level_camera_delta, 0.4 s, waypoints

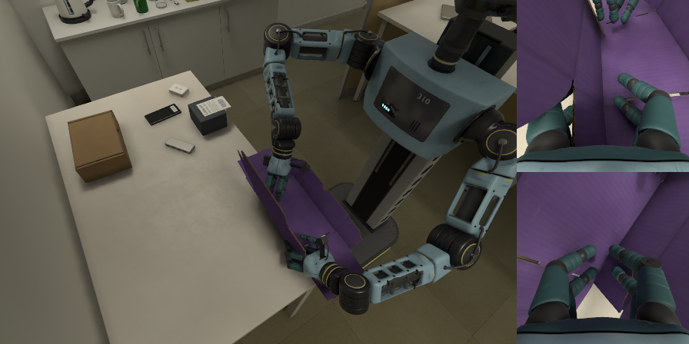R 78 776 486, -10 88 -47, -32 -48 -82, 16, tips 19 -16 131, 19 16 131, -19 20 132, -19 -16 131. L 133 786 315, -47 53 71, 88 21 43, 41, tips 19 28 131, 19 -29 131, -19 -27 131, -19 25 129. Base. Camera 1618, 2 80 59, 100 -3 0

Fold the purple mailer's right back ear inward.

R488484572508512502508t500497500i500504500m500502499r500497500 L500513502499500501469t500492498i500513497m500511497r500492500
